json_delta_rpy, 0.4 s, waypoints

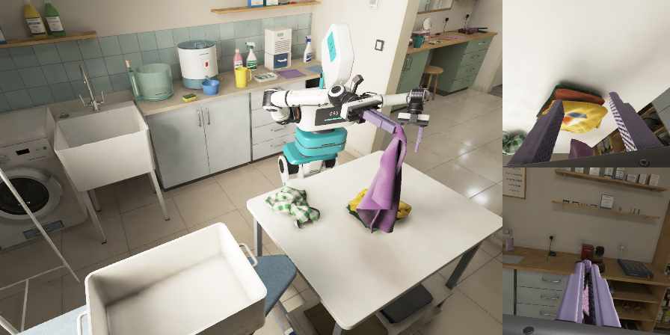R 751 -151 536, 98 19 -4, 19 -98 0, 7. L 427 255 203, 47 -32 -82, 64 76 7, 65. Base. Camera 1408 -749 952, -80 19 -57, 25 97 -3

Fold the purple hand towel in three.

{"right": {"position": {"x": -19.9, "y": -11.8, "z": 65.1}, "rotation": {"roll": 0.3, "pitch": -2.0, "yaw": 1.9}}, "left": {"position": {"x": -0.1, "y": -0.1, "z": 0.1}}}
